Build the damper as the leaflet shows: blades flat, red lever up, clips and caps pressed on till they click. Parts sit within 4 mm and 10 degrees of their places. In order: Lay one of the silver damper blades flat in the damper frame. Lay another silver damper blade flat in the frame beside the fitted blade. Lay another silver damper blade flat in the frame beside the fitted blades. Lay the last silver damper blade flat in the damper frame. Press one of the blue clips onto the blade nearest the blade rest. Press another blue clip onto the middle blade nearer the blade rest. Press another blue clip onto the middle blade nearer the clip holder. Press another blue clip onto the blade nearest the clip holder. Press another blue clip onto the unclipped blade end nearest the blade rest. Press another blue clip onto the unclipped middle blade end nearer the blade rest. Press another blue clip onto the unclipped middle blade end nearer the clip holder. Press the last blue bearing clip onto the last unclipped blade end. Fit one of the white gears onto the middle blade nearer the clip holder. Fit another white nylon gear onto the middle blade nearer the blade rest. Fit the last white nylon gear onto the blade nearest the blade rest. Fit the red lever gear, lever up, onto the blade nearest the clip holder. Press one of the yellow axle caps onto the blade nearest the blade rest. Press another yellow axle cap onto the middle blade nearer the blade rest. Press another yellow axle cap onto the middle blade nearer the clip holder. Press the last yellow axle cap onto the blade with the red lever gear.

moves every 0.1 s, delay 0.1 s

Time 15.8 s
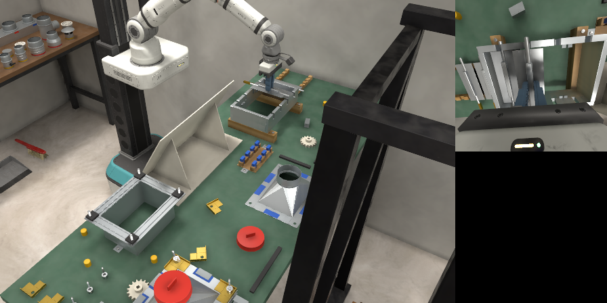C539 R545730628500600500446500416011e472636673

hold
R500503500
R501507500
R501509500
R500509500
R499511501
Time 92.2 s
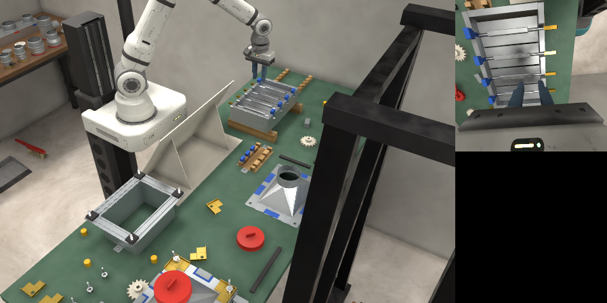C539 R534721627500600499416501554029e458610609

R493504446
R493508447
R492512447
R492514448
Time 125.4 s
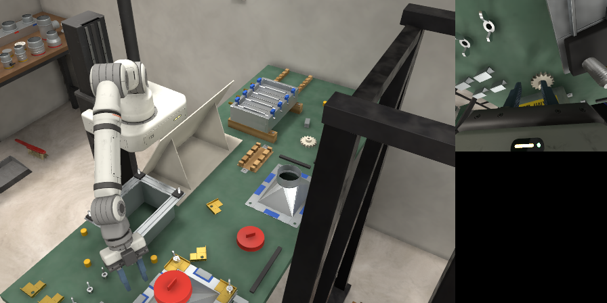C539 R442751413522593470581500559040e420651512

R514500495
R513500495
R509500496
R506499497500499500500
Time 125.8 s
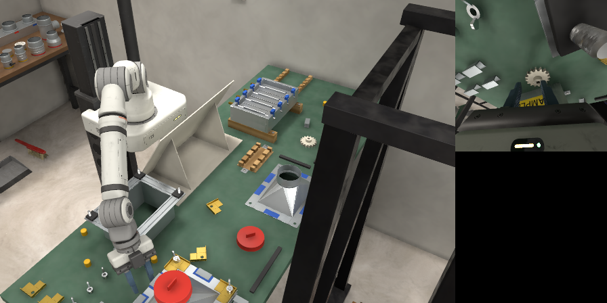C539 R447751411522593470581500559040e423654511

R503499499
hold
R500500500
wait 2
R500492500
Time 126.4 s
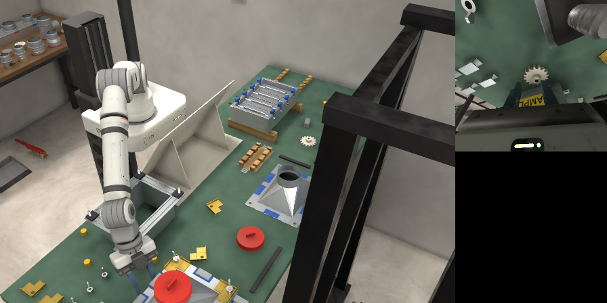C539 R448751411523593470580500560040e423654510

R499483502
R496470507
R492462513
R489460516
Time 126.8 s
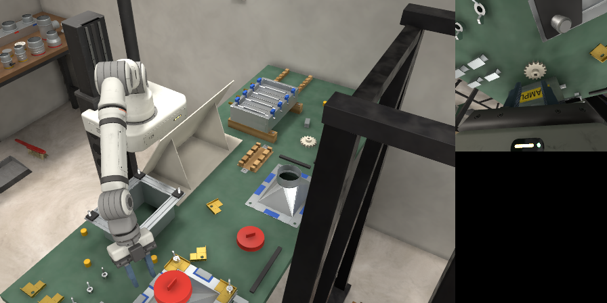C539 R447739413523593470580500560040e422646515

R488464515
R491473511
R494482507
R497489504
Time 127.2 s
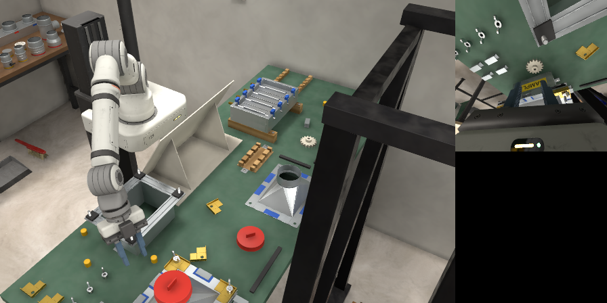C539 R442727418523593470580500560040e420637521

R498492503
hold
hold
hold
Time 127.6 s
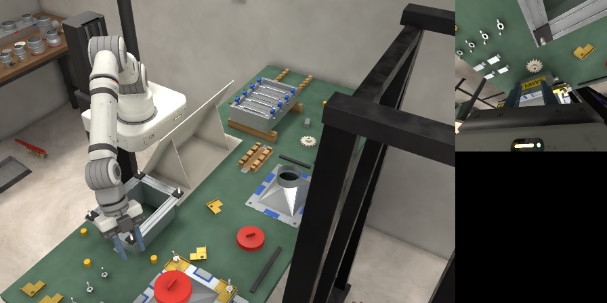C539 R442725419523593470580500560040e419635522

hold
hold
R504497496
R509494491
R512494489501496501500
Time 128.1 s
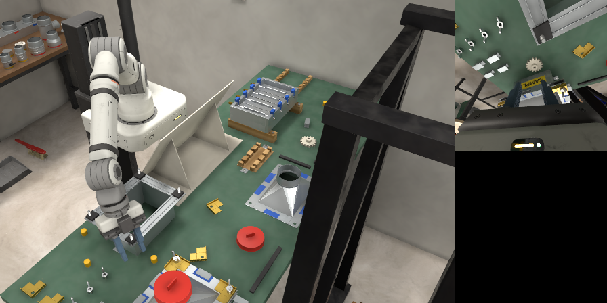C539 R444724417523593470580500560040e420637521

R513497488502492502500
R514501487502489501500
R514506488501487501492
R511510490500487501500
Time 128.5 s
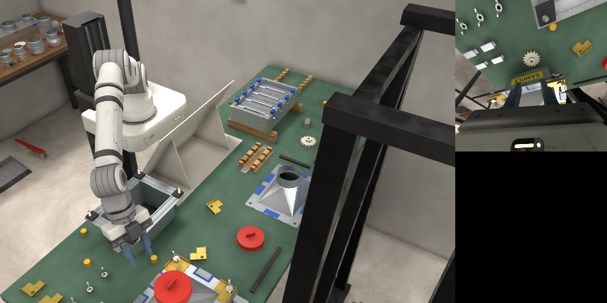C539 R450724412525594476570500571038e423645515

R508513493500489500500
R505514496500494500500
R502514498500497500500
R501510500
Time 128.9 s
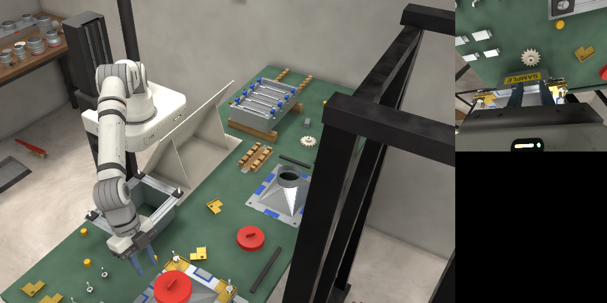C539 R452730410527594479562500579032e424652512

R500507500
R500503500
hold
hold
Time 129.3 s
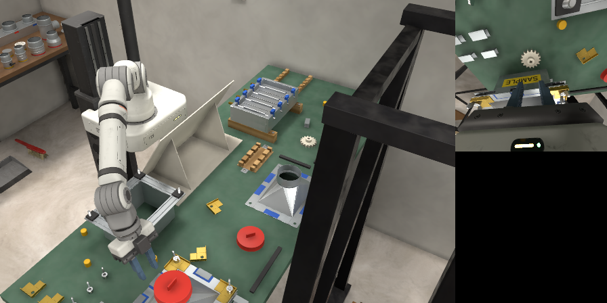C539 R452732410527594479561500579032e424653511

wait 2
R501506501
R502513502
R502520502
R501523501
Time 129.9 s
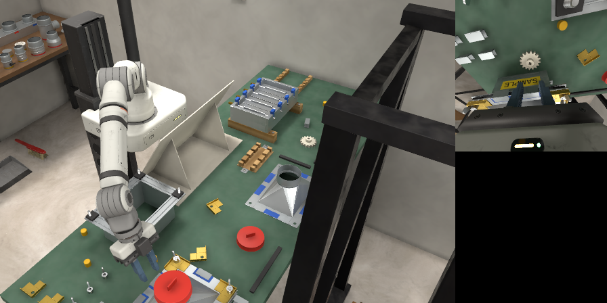C539 R453736410527594479561500579032e424653511

R500527500
R500528500
R500523500
R500517501
